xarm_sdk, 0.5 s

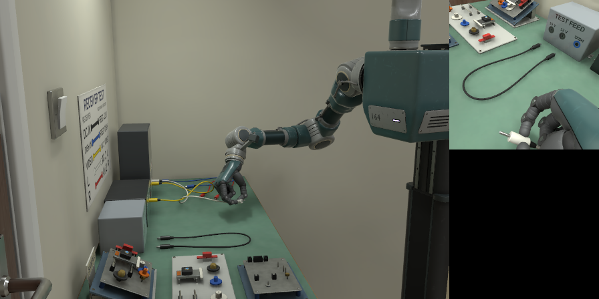R 394 -273 48, -22 41 -88, 95 28 -11, 0, tips 17 36 106, 22 56 108, 7 45 63, -10 42 56, -22 42 51. Base. Camera 874 922 495, -34 -92 -21, -94 35 -1
arm.set_servo_cartesian([394.3, -273.4, 47.7, -172.7, -27.0, 102.8])
arm.set_gripper_position(0)
arm.move_thumb(17.5, 36.1, 106.3)
arm.move_index(22.0, 55.9, 108.0)
arm.move_middle(6.7, 44.9, 63.0)
arm.move_ring(-10.3, 42.5, 55.7)
arm.move_little(-21.9, 41.5, 50.7)
base.move(0.0, 0.0, 0.0)

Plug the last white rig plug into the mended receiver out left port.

arm.set_servo_cartesian([437.3, -286.7, 75.4, -162.6, -27.5, 72.9])
arm.set_gripper_position(3)
arm.move_thumb(20.5, 48.1, 99.3)
arm.move_index(20.7, 45.1, 100.9)
arm.move_middle(6.8, 44.3, 63.4)
arm.move_ring(-10.7, 42.8, 55.4)
arm.move_little(-21.2, 40.9, 51.1)
base.move(0.1, 0.0, 0.0)
